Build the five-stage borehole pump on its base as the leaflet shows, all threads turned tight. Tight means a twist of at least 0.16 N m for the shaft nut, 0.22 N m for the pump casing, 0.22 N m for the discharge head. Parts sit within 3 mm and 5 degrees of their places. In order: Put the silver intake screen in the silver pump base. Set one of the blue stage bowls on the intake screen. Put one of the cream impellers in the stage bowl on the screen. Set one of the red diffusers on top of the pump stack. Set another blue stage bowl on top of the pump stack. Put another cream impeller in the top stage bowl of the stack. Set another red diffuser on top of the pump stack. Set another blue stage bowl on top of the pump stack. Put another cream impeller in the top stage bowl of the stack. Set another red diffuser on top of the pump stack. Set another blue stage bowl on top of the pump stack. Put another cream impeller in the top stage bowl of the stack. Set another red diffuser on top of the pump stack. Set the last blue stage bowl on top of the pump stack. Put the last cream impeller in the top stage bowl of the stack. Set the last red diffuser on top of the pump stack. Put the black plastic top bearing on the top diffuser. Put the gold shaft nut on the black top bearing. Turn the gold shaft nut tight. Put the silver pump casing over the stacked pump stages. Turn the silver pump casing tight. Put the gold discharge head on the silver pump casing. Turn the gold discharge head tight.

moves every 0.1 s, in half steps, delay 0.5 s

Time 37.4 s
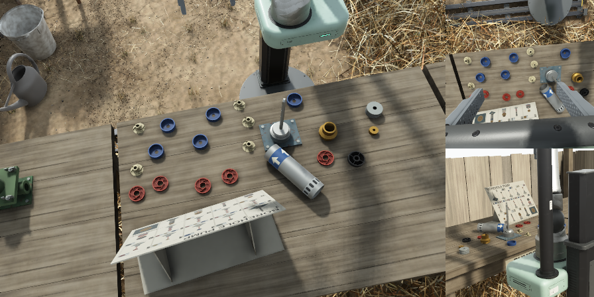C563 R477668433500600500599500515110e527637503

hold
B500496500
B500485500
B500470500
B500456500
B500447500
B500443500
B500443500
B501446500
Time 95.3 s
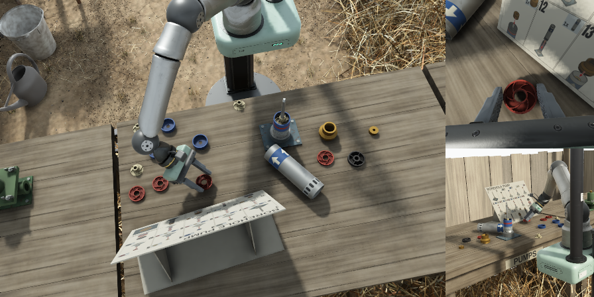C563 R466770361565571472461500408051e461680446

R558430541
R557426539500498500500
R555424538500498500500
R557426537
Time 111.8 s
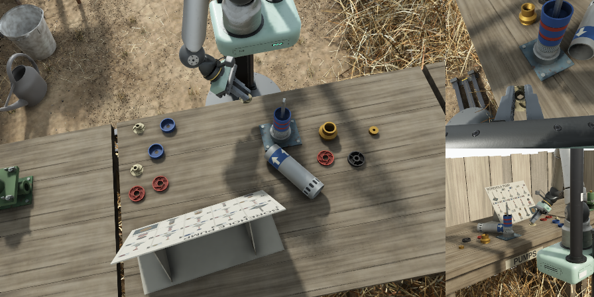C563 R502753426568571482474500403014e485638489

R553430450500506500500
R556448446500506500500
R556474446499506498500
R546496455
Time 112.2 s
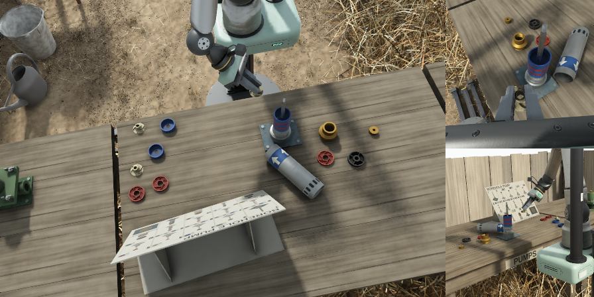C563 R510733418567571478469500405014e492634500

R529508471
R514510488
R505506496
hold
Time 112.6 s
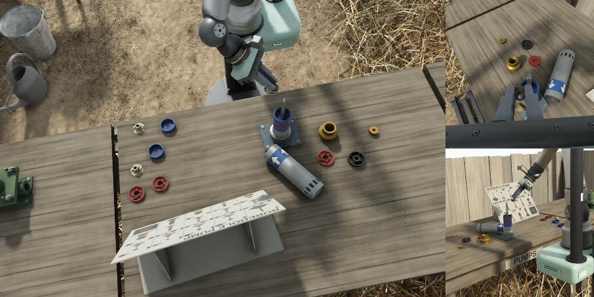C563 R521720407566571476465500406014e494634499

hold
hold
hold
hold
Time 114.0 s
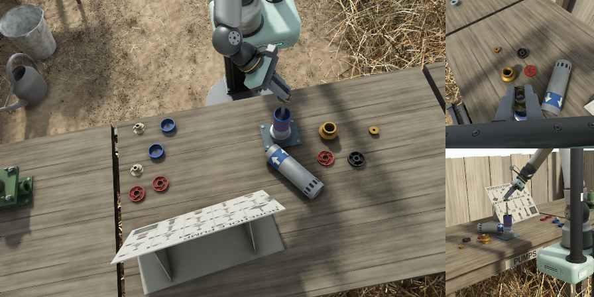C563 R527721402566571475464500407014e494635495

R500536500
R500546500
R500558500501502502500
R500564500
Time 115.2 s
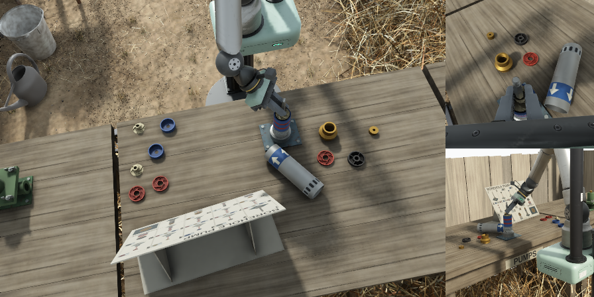C563 R527744402566570474463500407014e491640482

hold
R498512501
R498508501
R498504501
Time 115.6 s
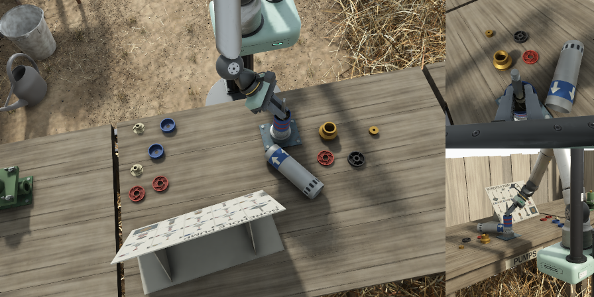C563 R527747402566570474463500407014e490641480

R498502501502500504510
R498502501501500502507
hold
hold
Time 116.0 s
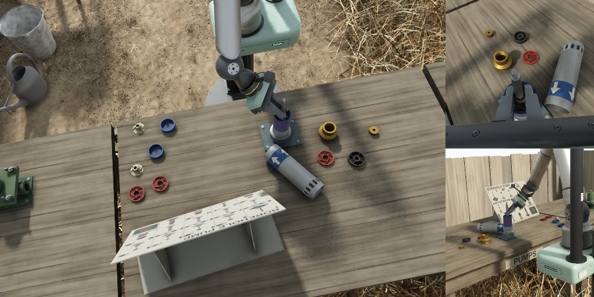C563 R527747402567570474463500407014e490641480

R500496500
R498488501
R496474502501500502540
R502456499502504504540
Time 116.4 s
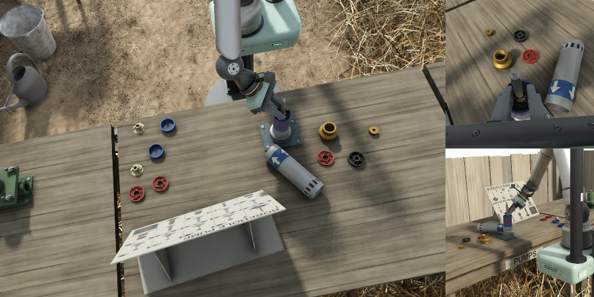C563 R526747402566570474463500407021e490641481

R513444495502510504535
R535448481503516507500
R558462463506522508500
R574480449506524510500
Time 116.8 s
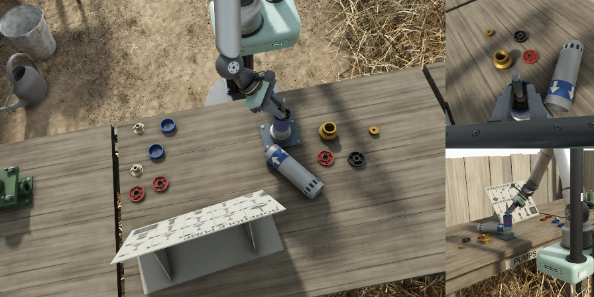C563 R526744402566571474463500407035e491640483

R577496442506522510500
R575520440506522508500
R567546444506524508500
R557568455506524508500
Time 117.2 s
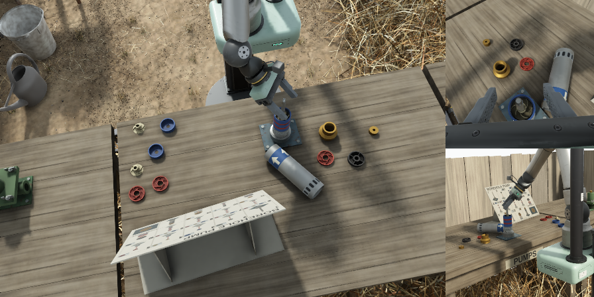C563 R533734398559575469453500412070e496637490

R546584465506524508500
R535596475506522508500
R531600481508520508500
R522594486507518506500
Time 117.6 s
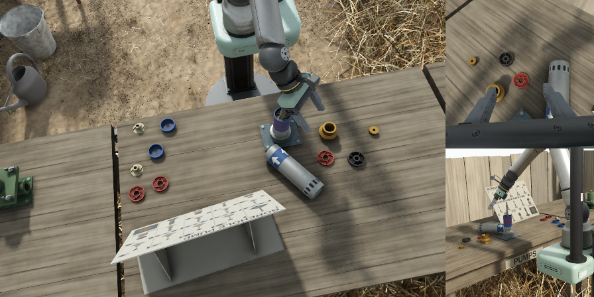C563 R549738385547580464438500421070e504641480

R516584491504514505500
R508560494501508502500
R504538498501504502500
R498516501
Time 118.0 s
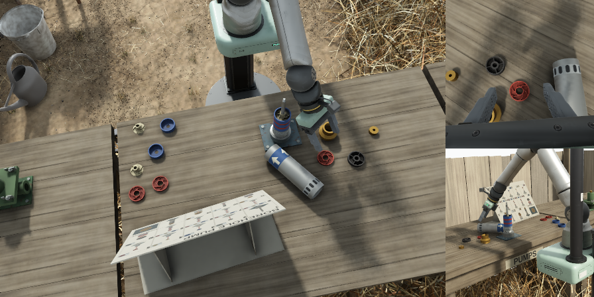C563 R558758379536585461426500432070e515650468

hold
R500500500
hold
hold
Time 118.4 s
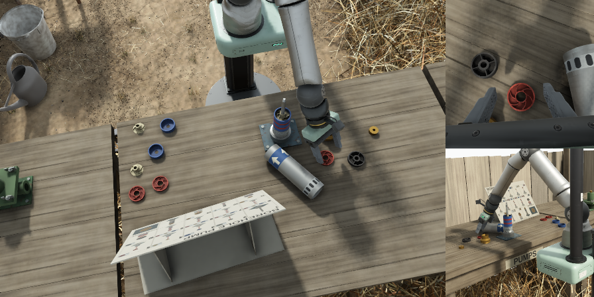C563 R561771378531587461422500438070e521656461

hold
R500518500
R500534500
R500536500
R500526500
R500516500
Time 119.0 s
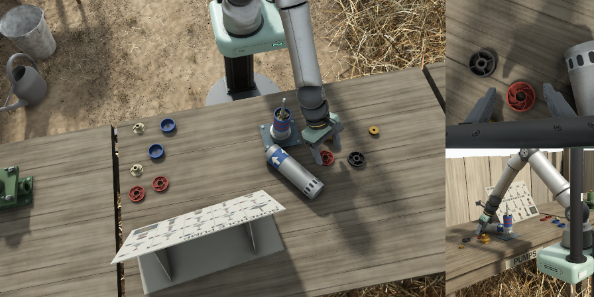C563 R561772378531587461422500438070e521656460

hold
hold
hold
R500500500500500500464
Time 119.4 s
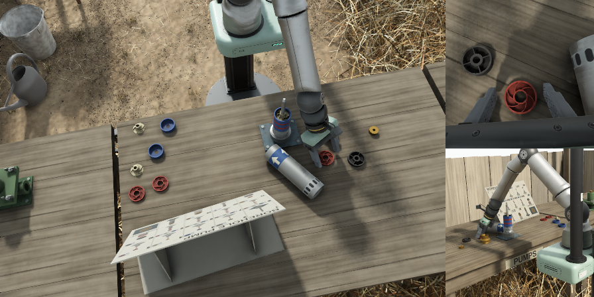C563 R561779378531587461422500438070e519660456

hold
hold
hold
R500498500
R498488501
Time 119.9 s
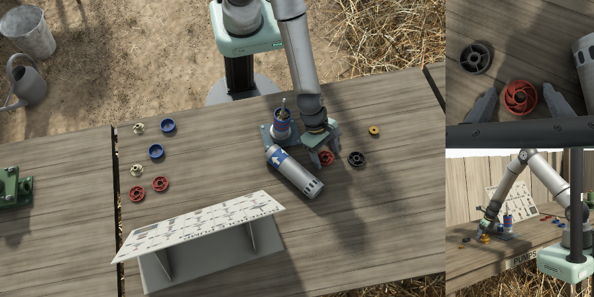C563 R561779378531587461422500438070e519660455

R499474503
R495452504500496500500
R492432506500490500500e484466535
R482416510500486500500e473458544
R476408516502482499500
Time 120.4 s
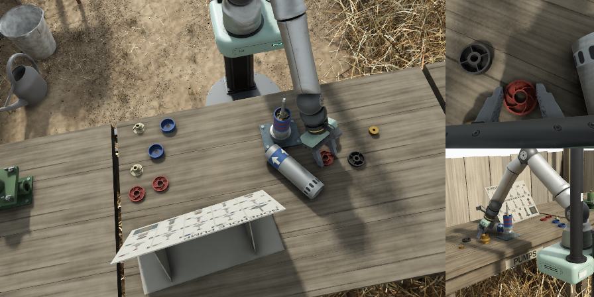C563 R561779378531587461422500438049e519660456

R470406521502478499500
R466408523500478500500
R461412527500478500500
R459416532500476500500
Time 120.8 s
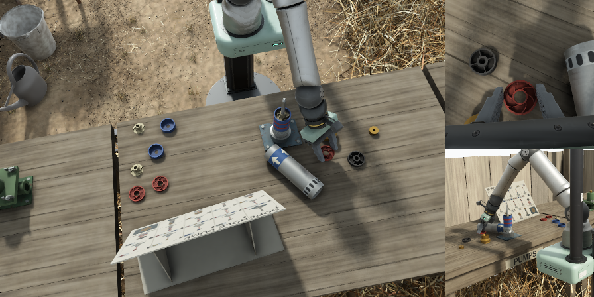C563 R559767379533587462425499434049e517652464

R454420535500476500500
R448422537502478499500
R442430542502478499500
R439440545500478500500
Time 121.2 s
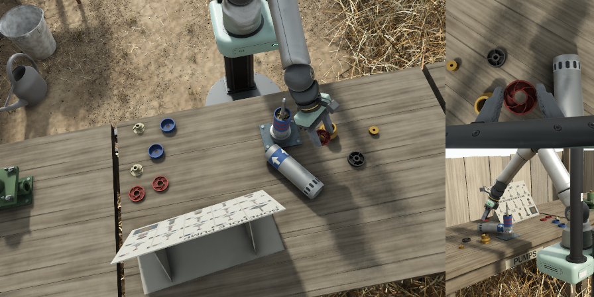C563 R552746383538587468436500423049e509644476

R439462545500482500500
R442484542503484501500
R460504528503490501500
R478514514500496500500
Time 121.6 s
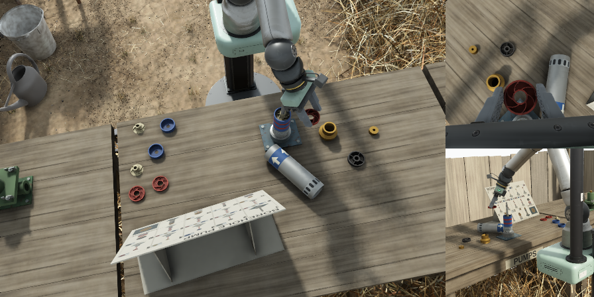C563 R542729391544586475450500413049e502638488

hold
hold
R500500500
hold
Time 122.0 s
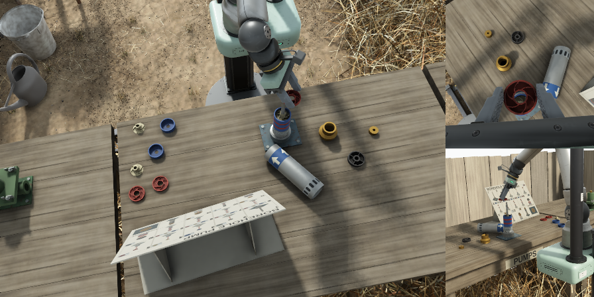C563 R529722401546587481462500407049e499635495

R500502500
R500510500
R500518500
R500522500
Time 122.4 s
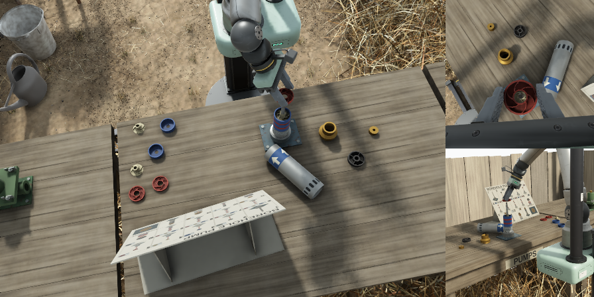C563 R527724402547587482463500407049e498635495

R500526500
R500528500
R500532500
R500542500
R500554500
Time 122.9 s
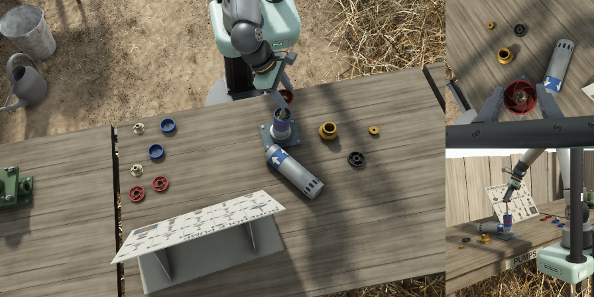C563 R527726402547587481463500407049e498636494

R500550500
R500540500
R500528500
R500518500
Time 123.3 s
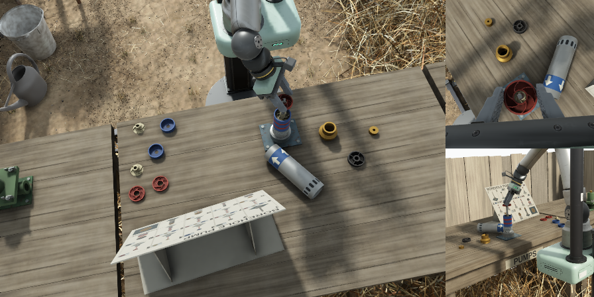C563 R527733402547587481463500407049e498637490

R500514500
R500512500
hold
R500502500
